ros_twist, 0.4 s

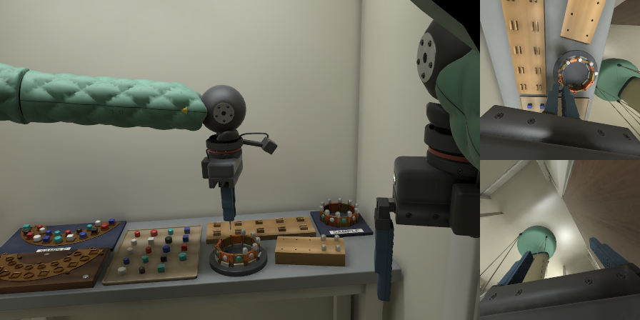R 354 -413 1018, 0 0 -100, 0 -100 0, 110. L 726 -85 906, 0 0 -100, -99 -11 0, 8. Base. Camera -13 -324 1256, 92 26 -30, 26 -96 -6

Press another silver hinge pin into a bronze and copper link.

right_twist: {linear: {x: 0.000, y: 0.000, z: 0.000}, angular: {x: 0.00, y: 0.00, z: 0.00}}
right_gripper: {position: 0.110}
left_twist: {linear: {x: -0.002, y: 0.002, z: -0.008}, angular: {x: 0.00, y: 0.00, z: 0.00}}
left_gripper: {position: 0.000}
cmd_vel: {linear: {x: 0.000, y: 0.000}, angular: {z: 0.000}}
